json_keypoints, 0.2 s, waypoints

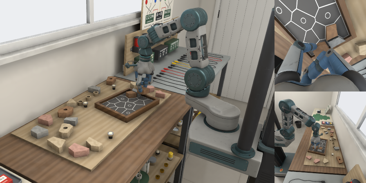R 524 -119 100, 0 0 -100, 3 -100 0, 37, tips 0 -27 158, -23 0 97, 0 29 158, 15 0 130. Base. Camera -81 1128 719, 41 -81 -42, -88 -48 6
{"arm": {"points": [523.7, -119.7, 220.0, 522.8, -91.2, 100.0, 524.6, -147.8, 99.9], "thumb": [0.0, -26.9, 158.0], "index": [-22.8, 0.0, 97.0], "middle": [0.0, 28.6, 158.1], "ring": [14.8, 0.0, 129.6]}, "base": [0.0, 0.0, 0.000]}

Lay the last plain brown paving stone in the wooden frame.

{"arm": {"points": [522.6, -127.5, 218.9, 522.5, -107.3, 98.8, 522.8, -149.0, 99.0], "thumb": [0.0, -16.4, 154.0], "index": [-23.4, 0.0, 99.0], "middle": [0.0, 11.1, 150.5], "ring": [17.2, 0.0, 127.0]}, "base": [0.0, 0.0, -0.001]}
